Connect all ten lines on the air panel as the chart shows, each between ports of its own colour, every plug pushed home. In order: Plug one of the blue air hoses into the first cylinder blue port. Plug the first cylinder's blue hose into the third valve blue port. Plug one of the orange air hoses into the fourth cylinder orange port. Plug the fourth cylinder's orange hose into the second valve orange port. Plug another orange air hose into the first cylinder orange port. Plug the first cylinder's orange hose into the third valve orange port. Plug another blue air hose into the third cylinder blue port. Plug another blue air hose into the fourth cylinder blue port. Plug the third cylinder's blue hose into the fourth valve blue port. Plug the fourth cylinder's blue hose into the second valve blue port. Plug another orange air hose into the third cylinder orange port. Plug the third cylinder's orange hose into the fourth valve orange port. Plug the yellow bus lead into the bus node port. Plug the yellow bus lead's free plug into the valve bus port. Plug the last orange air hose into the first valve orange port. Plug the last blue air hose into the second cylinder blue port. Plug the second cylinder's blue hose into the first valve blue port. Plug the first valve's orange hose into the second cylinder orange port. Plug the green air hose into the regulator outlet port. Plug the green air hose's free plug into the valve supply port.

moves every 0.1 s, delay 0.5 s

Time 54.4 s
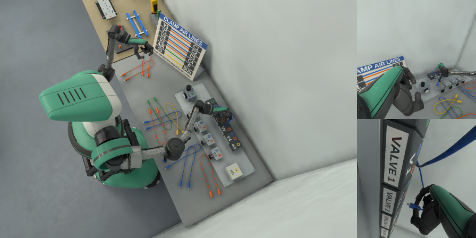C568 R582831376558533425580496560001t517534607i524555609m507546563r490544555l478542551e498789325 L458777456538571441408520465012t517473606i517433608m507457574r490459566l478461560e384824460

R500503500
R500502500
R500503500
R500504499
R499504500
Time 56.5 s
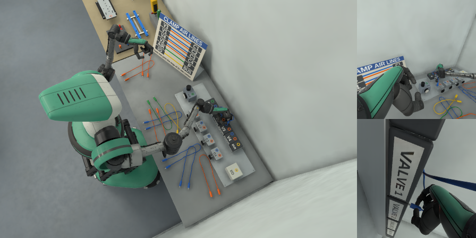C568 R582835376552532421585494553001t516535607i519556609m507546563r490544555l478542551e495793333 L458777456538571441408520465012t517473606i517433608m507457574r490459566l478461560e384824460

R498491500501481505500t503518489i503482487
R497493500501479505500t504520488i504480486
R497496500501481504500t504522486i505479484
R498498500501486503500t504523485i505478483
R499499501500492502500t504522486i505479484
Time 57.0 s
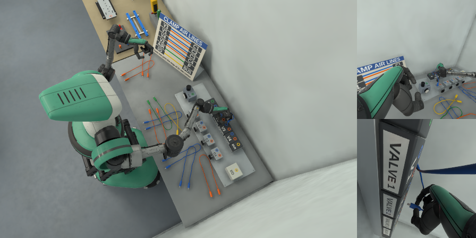C568 R582832377556533424581496558000t517535607i520556609m507545562r490544555l478542551e497791328 L458777457538571441408520465012t517473606i517433608m507457574r490459566l478461560e384824460

R500500501500496501500t503518490i504482488m500500499
R500500500t502514493i503486491m500500498l500500499
Rt502512494i503488493m500500499
hold
Rm500500501l501500501
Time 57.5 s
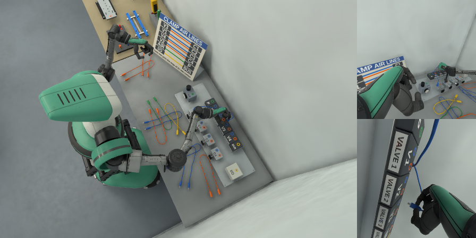C568 R581829377574539445559500581000t517535606i518556609m507545563r490544555l478542551e500787309 L458777456538571441408520465012t517473606i517433608m507457574r490459566l478461560e384824460

R500500500500502500500
R500501500499505499500e500498510
R501502500498508499500
R501502500498509498500
R500503500498509498500
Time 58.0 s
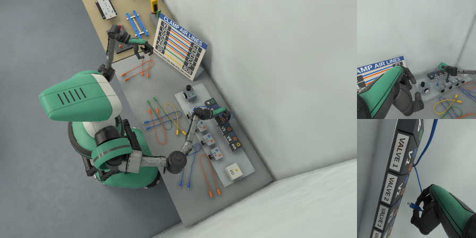C568 R581829378576539448556500583001t517535607i518556609m507545562r490544555l477542550e500787307 L458777456538571441408520465012t517473606i517433608m507457574r490459566l478461560e384824460

R500502500498509498500
R500502500498509498500
R500502499498509498500
R500502499498509498500
R501502500498509498500
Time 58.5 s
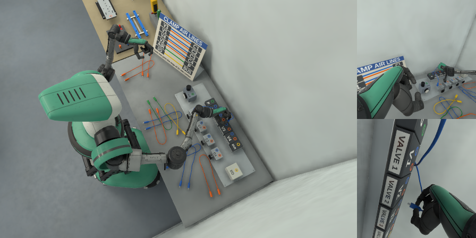C568 R581830377570537439565501576001t517535607i518556609m507545562r490544555l478542551e500787313 L458777457538571441408520465012t517473606i517433608m507457574r490459566l478461560e384824460

R501502500498509498500
R501502500498509498500
R500502500498507498500
R499502500499505499500
R499503499499503499500
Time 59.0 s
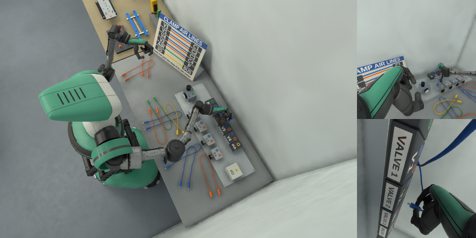C568 R581831376560532427577501564001t517535607i518556609m507545562r490544555l478542551e498789322 L458777456538571441408520465012t517473606i517433608m507457574r490459566l478461560e384824460

R500503499
hold
R500501501
R500502501
R500504500
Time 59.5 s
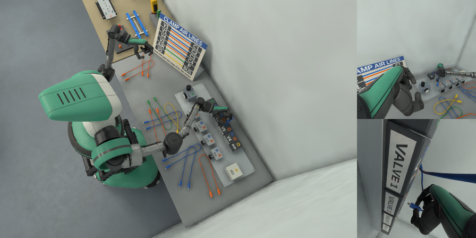C568 R581832376551529419584501554001t517535607i518556609m507545562r490544555l478542551e495791332 L458777457538571441408520465012t517473606i517433608m507457574r490459566l478461560e384824460

R500504499
R500504500
R499504500501500501500
R499505500503500502500t502513493i503487492
R500507500504500503500t503516491i504485489
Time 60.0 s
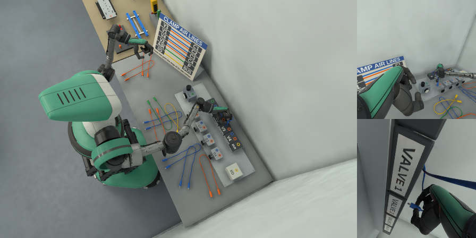C568 R581834376551528419585501553001t517535607i518556609m507545562r490544555l478542551e494792334 L458777457538571441408520465012t517473606i517433608m507457574r490459566l478461560e384824460

R500500500499500500500t503519489i504482487
Rt504519489i504481487
hold
hold
hold
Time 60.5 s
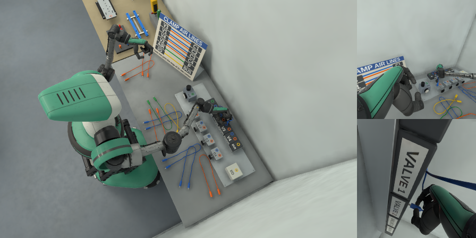C568 R581835376550530419585500553001t516535607i518556609m507545562r490544555l478542551e494793334 L458777456538571441408520465012t517473606i517433608m507457574r490459566l478461560e384824460

hold
R500497500t504518490i504483488
R500495500t503514493i502486491
R501491500501497500500t503516491i503484489
R500489500502494501500t502512493i502488492
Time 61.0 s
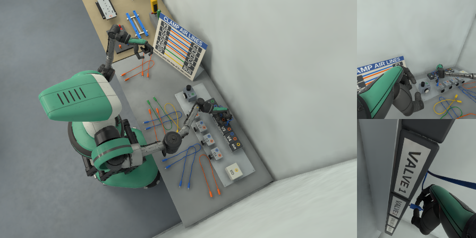C568 R581835376551529419585501553001t516535607i519556609m507545562r490544555l478542551e494793334 L458777456538571441408520465012t517473606i517433608m507457574r490459566l478461560e384824460

R499488500503488502500t502512494
R498490500503482503500
R499493500504479504500t503514492i500486491
R499495500504480504500t503517490i499485489
R499497500503484503500t503519489i501483488
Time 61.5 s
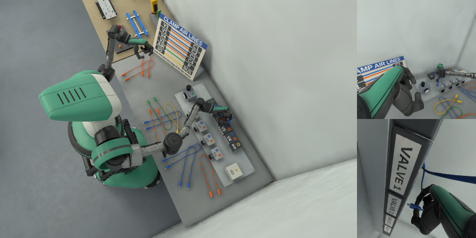C568 R581833376553530421583500556001t516535607i520556609m507545562r490544555l478542551e495792332 L458777457538571441408520465012t517473606i517433608m507457574r490459566l478461560e384824460

R499499500502490502500t504521488i504481486
R500500500501495501500t503520488
Rt503515492i503485490m500500499l500500499
R500500500t503512494i503488493
hold
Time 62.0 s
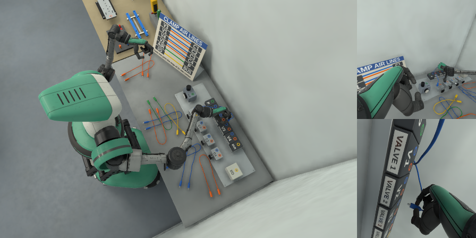C568 R582829378573537443562500579001t516535607i519556609m507545562r490544555l478542551e500788312 L458777456538571441408520465012t517473606i517433608m507457574r490459566l478461560e384824460

Rt502512494m500500501
hold
R500501500500503500500
R500502500499507499500e500500513
R500505500498513497500
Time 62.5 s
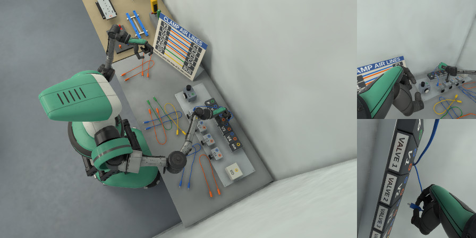C568 R582829378576539448556500583001t517535607i518556609m507545561r490544555l478542550e500787307 L458777457538571441408520465012t517473606i517433608m507457574r490459566l478461560e384824460

R501507500497518495500
R500509500497521494500t501513493i503487491r500500501l501499501
R500508500497520494500t501515491i503485489
R500506499497516496500t503518490i504483488
R500503499498510497500t504520488i504481486
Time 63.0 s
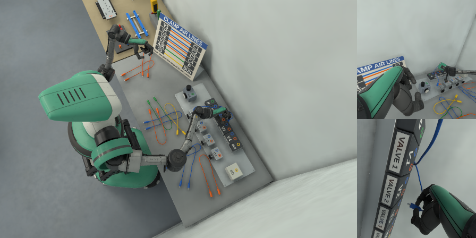C568 R582829378573538443562500579001t517535607i518556609m507545562r490544555l478542550e500788310 L458777456538571441408520465012t517473606i517433608m507457574r490459566l478461560e384824460

Rt504519489i504482487
R499501500500501500500t503517491i503484489r500500499
Rt502512493i502488492m500500499l500501499
Rt502512494l500501500
hold
